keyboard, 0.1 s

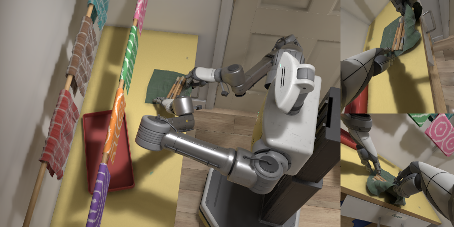R 98 1611 1014, -42 90 10, -87 -43 25, 0, tips 19 51 132, 26 61 135, 6 57 134, -11 55 132. L -4 1675 873, -14 96 -24, 41 -16 -90, 40, tips 30 -105 101, 29 -156 104, 4 -165 110, -19 -156 105. Base. Camera 2441, 0 88 47, 100 0 0

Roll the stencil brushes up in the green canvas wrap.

R> d2 f1 i1 q1 j1 L> d5 s1 q1 x1 middle 1 0 -1
